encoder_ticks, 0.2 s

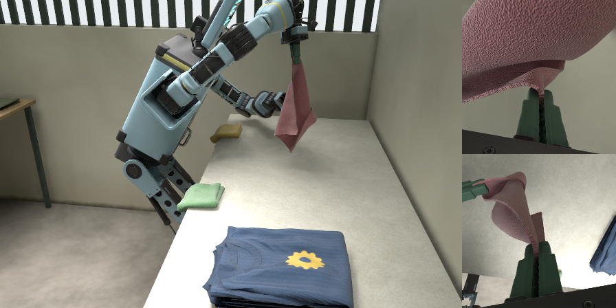R joints 160 14 -97 70 111 -115 17, 516 -128 1239, 14 -27 -95, 55 -78 30, 3. L joints 71 25 -54 114 9 -19 -89, 551 -48 1037, 59 -79 16, 59 28 -76, 3. Torso joints 385. Base. Camera 454 -1663 1540, -11 90 -41, 99 12 0
3873,2212,940,2845,3309,737,2247,3,2858,2336,1432,3340,2146,1834,1035,3,385,0,0,2048

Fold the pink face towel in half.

3880,2223,934,2866,3316,755,2240,0,2851,2333,1444,3366,2151,1778,1051,0,385,0,0,2048
